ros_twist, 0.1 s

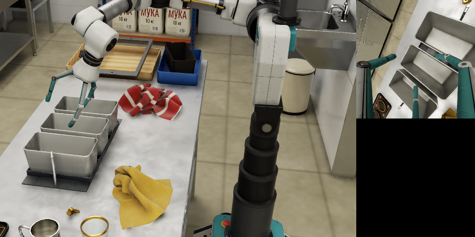R 659 136 154, 45 -2 -89, -89 3 -45, 125, tips 0 -69 199, 60 34 200, -60 35 200. Base. Camera 173 1416 926, 8 -85 -51, -99 -11 3

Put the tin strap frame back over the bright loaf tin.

twist: {linear: {x: 0.000, y: 0.000, z: 0.000}, angular: {x: 0.00, y: 0.00, z: 0.00}}
gripper: {position: 0.125}
thumb: {thumb_x: 0.000, thumb_y: 0.000, thumb_z: 0.000}
index: {index_x: 0.000, index_y: 0.000, index_z: 0.000}
middle: {middle_x: 0.000, middle_y: 0.000, middle_z: 0.000}
cmd_vel: {linear: {x: 0.000, y: 0.000}, angular: {z: 0.00}}
